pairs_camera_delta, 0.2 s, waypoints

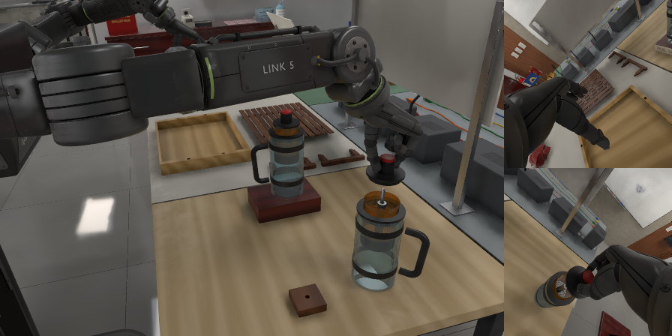R 207 -7 610, 5 88 47, 97 -16 20, 10, tips 13 24 104, 13 56 105, 6 38 52, -8 34 48, -18 34 43. L -175 -303 1121, 5 88 47, -97 15 -18, 81, tips 13 10 103, 18 -89 104, 3 -90 105, -11 -90 102, -24 -88 86. Base. Camera 1328, -5 -88 -47

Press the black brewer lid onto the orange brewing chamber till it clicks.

R: position x=+1 y=+5 z=+3 rotation rx=-0.1 ry=+0.2 rz=-0.2 grip=-10 thumb thumb_x=+1 thumb_y=+12 thumb_z=-4 index index_x=+1 index_y=-12 index_z=-3 middle middle_x=+0 middle_y=+0 middle_z=+0 ring ring_x=+0 ring_y=+0 ring_z=+0 little little_x=+0 little_y=+0 little_z=+0 | L: position x=+0 y=+0 z=+0 | base forward=+0 left=+0 turn_left=+0.0
